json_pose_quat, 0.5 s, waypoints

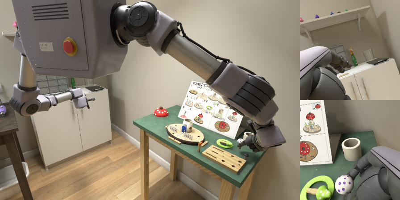R 361 -620 50, 36 57 -74, 75 -65 -13, 2, tips 14 35 124, 22 60 125, 5 44 65, -12 41 58, -27 38 53. L 500 453 108, 65 29 -70, -40 -66 -64, 96, tips 15 12 123, 26 -105 124, 5 -106 125, -16 -106 122, -40 -102 103. Base. Camera -450 -409 528, 89 31 -33, 33 -94 1
{"right": {"position": [0.361, -0.620, 0.050], "rotation": [0.203, -0.858, -0.367, -0.297], "gripper": 0.002, "thumb": [0.014, 0.035, 0.124], "index": [0.022, 0.060, 0.125], "middle": [0.005, 0.044, 0.065], "ring": [-0.012, 0.041, 0.058], "little": [-0.027, 0.038, 0.053]}, "left": {"position": [0.500, 0.453, 0.108], "rotation": [0.267, -0.868, 0.314, -0.279], "gripper": 0.096, "thumb": [0.015, 0.012, 0.123], "index": [0.026, -0.105, 0.124], "middle": [0.005, -0.106, 0.125], "ring": [-0.016, -0.106, 0.122], "little": [-0.040, -0.102, 0.103]}, "base": [0.000, 0.000, 0.000]}

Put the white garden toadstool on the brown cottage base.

{"right": {"position": [0.361, -0.619, 0.055], "rotation": [0.205, -0.858, -0.367, -0.296], "gripper": 0.000, "thumb": [0.016, 0.044, 0.121], "index": [0.021, 0.051, 0.122], "middle": [0.005, 0.045, 0.063], "ring": [-0.012, 0.043, 0.056], "little": [-0.027, 0.040, 0.051]}}
